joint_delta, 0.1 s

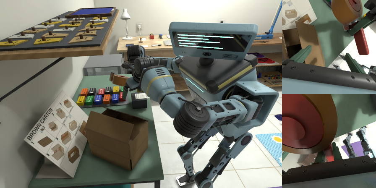R joints 100 52 -44 120 -77 96 105, 433 -188 282, 10 44 -89, -58 -70 -42, 22. L joints 127 17 -74 96 -83 80 10, 483 -55 319, 15 -44 -88, -95 -32 0, 110. Torso joints 408. Base. Camera 676 739 802, -24 -82 -51, -95 30 -4

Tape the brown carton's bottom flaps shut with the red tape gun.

R501502501503498501499478 L500499500500500500501500 B507531481
